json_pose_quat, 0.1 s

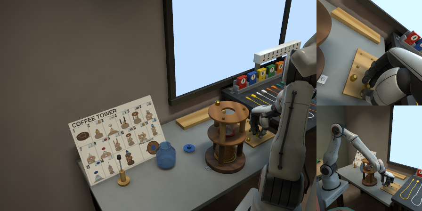R 317 -467 63, 0 0 -100, 87 -50 0, 12, tips 22 48 176, 33 81 178, 9 82 178, -14 57 85, -30 57 77. Base. Camera -84 663 935, 59 -62 -52, -75 -66 -7
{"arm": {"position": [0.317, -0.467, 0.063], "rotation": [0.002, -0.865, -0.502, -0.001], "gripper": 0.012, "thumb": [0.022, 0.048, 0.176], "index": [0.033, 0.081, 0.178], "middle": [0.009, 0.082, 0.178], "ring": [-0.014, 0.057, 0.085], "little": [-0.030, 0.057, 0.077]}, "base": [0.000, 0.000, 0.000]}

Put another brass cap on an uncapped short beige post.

{"arm": {"position": [0.317, -0.461, 0.111], "rotation": [0.004, -0.856, -0.518, 0.000], "gripper": 0.000, "thumb": [0.022, 0.056, 0.174], "index": [0.033, 0.078, 0.177], "middle": [0.009, 0.078, 0.176], "ring": [-0.014, 0.058, 0.082], "little": [-0.030, 0.058, 0.074]}}
